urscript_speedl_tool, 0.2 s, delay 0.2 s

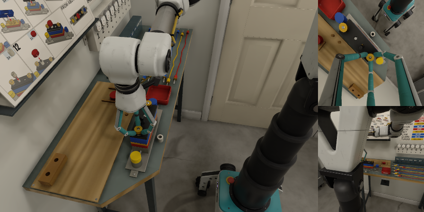R -79 551 430, 2 99 11, 10 11 -99, 19, tips 0 -18 198, 13 7 199, -13 7 199. Base. Camera 663, -2 72 69, 100 3 0

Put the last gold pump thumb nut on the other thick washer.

speedl(in_tool([-0.002, 0.000, 0.001, 0.00, -0.03, 1.89]), a=5)
rq_move(249)
set_thumb([0.000, 0.000, 0.000])
set_index([0.000, 0.000, 0.000])
set_middle([0.000, 0.000, 0.000])
set_base([0.000, 0.000, 0.00])
